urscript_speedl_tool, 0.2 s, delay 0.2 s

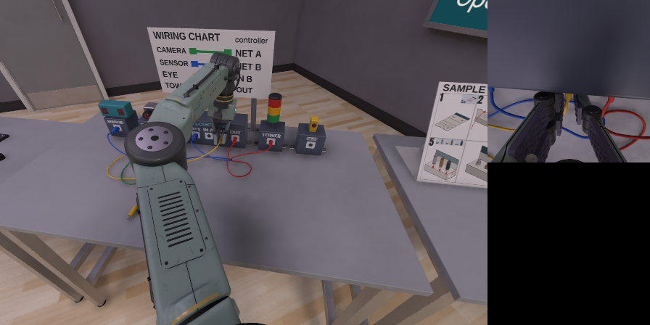R -83 446 653, -12 99 1, 98 12 -13, 11. Base. Camera 506, 0 65 76, 100 0 0

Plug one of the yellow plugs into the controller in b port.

speedl(in_tool([-0.015, -0.001, 0.004, 0.00, 0.00, 0.00]), a=5)
rq_move(255)
set_base([0.000, 0.000, 0.00])
